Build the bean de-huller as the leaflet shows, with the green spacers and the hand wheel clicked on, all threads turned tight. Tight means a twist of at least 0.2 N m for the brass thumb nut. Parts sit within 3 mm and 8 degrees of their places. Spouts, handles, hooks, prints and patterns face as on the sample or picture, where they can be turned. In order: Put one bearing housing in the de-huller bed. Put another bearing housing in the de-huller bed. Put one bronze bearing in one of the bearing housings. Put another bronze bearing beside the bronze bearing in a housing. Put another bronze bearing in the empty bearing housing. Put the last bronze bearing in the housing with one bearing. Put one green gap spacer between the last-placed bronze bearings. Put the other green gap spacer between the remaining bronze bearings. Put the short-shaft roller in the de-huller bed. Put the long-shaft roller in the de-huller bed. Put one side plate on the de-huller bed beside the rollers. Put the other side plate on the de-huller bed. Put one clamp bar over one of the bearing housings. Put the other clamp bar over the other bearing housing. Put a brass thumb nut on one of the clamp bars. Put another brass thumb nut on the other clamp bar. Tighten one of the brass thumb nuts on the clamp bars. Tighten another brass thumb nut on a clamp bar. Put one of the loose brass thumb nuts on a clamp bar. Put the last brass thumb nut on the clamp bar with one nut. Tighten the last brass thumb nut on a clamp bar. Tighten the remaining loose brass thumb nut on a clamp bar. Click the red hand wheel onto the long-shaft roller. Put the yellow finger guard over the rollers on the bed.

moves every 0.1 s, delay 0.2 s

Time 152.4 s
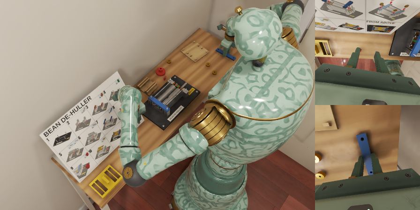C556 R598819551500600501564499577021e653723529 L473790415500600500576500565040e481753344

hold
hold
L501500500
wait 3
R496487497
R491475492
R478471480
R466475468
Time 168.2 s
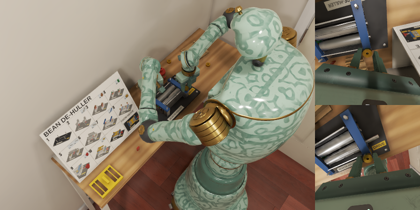C556 R536802477501600501574499567031e585734525 L492803463501600500414500449031e493764393

R500500500500443500500 L500500499500444501500e499500499
R500500500500444500500 L500499500500445500500
R501500500500444500500 L501499500500444499500
R501500500500444500500e502506499 L500500500500443500500e499500500
R500500499500443500500 L500500499500443500500
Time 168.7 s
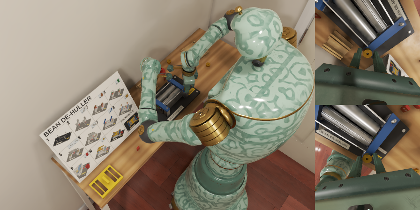C556 R536802477501600501480499598031e586736525 L492802463500600500501500400031e493764392

R500500499500443500500 L501500499500443500500e500500500
R500499500500444500500 L500499500500444500500
R501500500500444500500 L500500500500444500500
R501500500500444500500e503506498 L500500500500444500500e500500500
R500500499500443500500 L501500499500443499500
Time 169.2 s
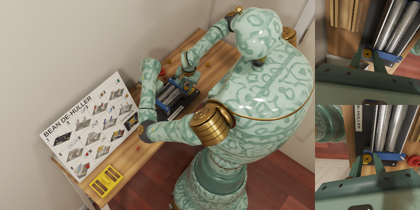C556 R536802477501600501405500532031e587738524 L492802463500600501587501451031e492763392

R500500499500443500500 L501500499500443499500
R500500500500444500500 L500499500500444500500e499500501
R500500500500446500500 L500499500500446500500
R501499500500458500500 L501500500500458500500
R500499500500473500489 L500500500500473500488
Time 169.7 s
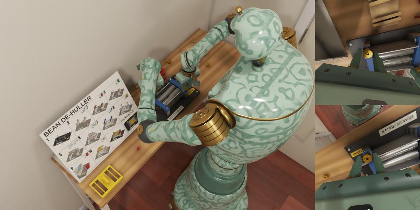C556 R536802477501600501425501434031e588741524 L492803463500600500587500550031e491763392

R500500500500497500500 L500499500500497499500
R500500499500519501500e502502499 L500499500500519500500e502501500
R501500500500539501500 L500499500500538500500
R501500500500551500500 L500499500500551500500e502502500
R501500500500555500496 L500499500500556500500
